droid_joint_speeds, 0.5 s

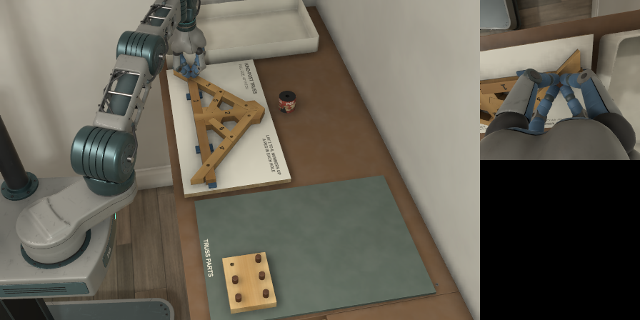R joints -39 -33 62 37 1 81 27, 348 618 56, 0 0 -100, 70 71 0, 7, tips 0 -13 156, 13 0 157, 0 13 157, -14 0 157. Torso joints 583. Base. Camera 472 -750 1115, 1 68 -73, 100 -3 -2

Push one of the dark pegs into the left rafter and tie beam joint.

[0.00, 0.00, 0.00, 0.00, 0.00, 0.00, 0.00, 0.76, 0.000, -0.075, 0.026, 0.090, -0.008, 0.041, 0.000, 0.094, 0.044, -0.089, -0.008, 0.041, 0.000, 0.000, 0.000, 0.000]
